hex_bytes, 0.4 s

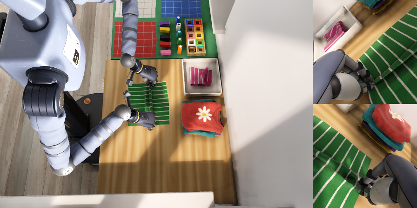R -33 1191 383, 0 100 0, 100 0 7, 0, tips 13 44 124, 22 47 125, 6 53 128, -12 47 122, -27 49 109. L -23 1202 600, 0 100 0, -100 0 9, 0, tips 17 -42 125, 23 -54 126, 4 -47 124, -13 -47 122, -28 -49 110. Base. Camera 1985, 1 93 37, 100 -1 0

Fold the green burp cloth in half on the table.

800800800800800800FFF8008008008008008008008008008008008008008008007FB7DA877800800800FFF800800800800800800800800800800800800800800800800800800
